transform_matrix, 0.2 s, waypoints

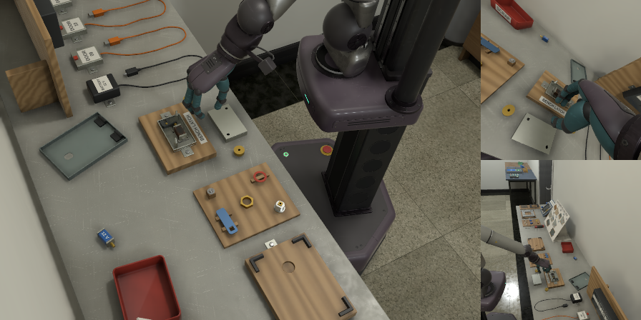R 414 163 82, 0 0 -100, 94 33 0, 29, tips 15 23 125, 24 67 125, 7 67 125, -10 40 66, -21 39 60. Base. Camera 526 983 1013, -14 -58 -80, -99 16 6
matrix: -0.328 0.945 -0.004 0.414 0.945 0.328 -0.003 0.163 -0.001 -0.005 -1.000 0.082; gripper: 0.029; thumb: 0.015 0.023 0.125; index: 0.024 0.067 0.125; middle: 0.007 0.067 0.125; ring: -0.010 0.040 0.066; little: -0.021 0.039 0.060
base: 0.000 0.000 0.000

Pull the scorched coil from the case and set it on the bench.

matrix: -0.318 0.948 -0.001 0.464 0.948 0.318 -0.002 0.178 -0.002 -0.002 -1.000 0.083; gripper: 0.022; thumb: 0.015 0.027 0.125; index: 0.024 0.064 0.125; middle: 0.007 0.063 0.125
